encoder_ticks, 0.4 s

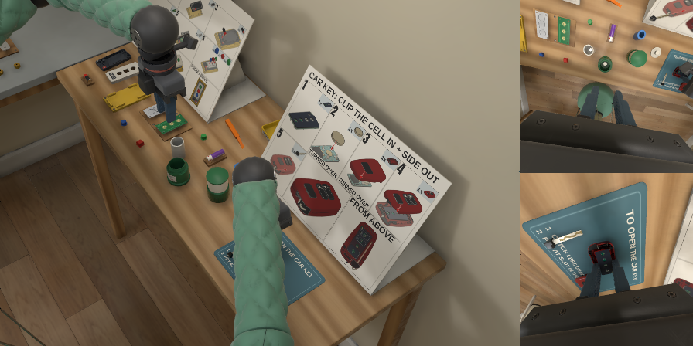R joints 83 40 -88 107 75 -103 149, 756 -175 26, 5 -28 -96, 99 13 1, 22. L joints 94 43 -76 117 100 -103 -94, 654 126 234, 0 0 -100, 18 -98 0, 27. Torso joints 544. Base. Camera 423 -793 1116, 29 58 -76, 90 -43 1
2993,2501,1049,3263,2897,874,3738,22,3113,2539,1182,3384,3183,874,978,27,544,0,0,2048

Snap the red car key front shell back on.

2993,2501,1049,3262,2898,874,3738,37,3113,2539,1182,3384,3182,874,978,27,544,0,0,2048
